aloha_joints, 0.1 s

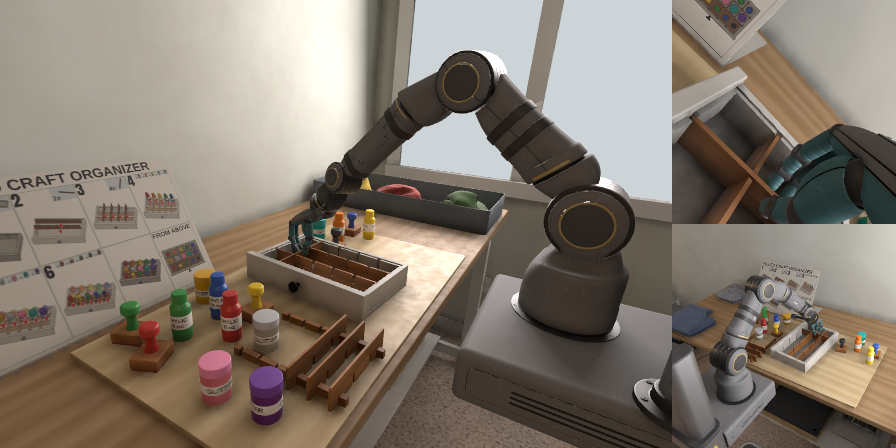R joints 2 40 -6 95 18 9 -17, 602 -52 63, 0 -1 -100, 100 -10 0, 5, tips 13 31 105, 19 48 105, 2 49 106. Torso joints 505. Base. Camera 100 642 421, 48 -81 -32, -85 -52 4
[0.043, 0.697, -0.096, 1.652, 0.322, 0.158, -0.302, 0.07, 0.013, 0.031, 0.105, 0.019, 0.048, 0.105, 0.002, 0.049, 0.106, 0.505, 0.000, 0.000, 0.000]

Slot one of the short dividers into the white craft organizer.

[0.186, 0.610, 0.072, 1.711, 0.297, 0.194, -0.457, 0.20, 0.013, 0.025, 0.105, 0.019, 0.055, 0.106, 0.003, 0.054, 0.106, 0.505, 0.000, 0.000, 0.000]
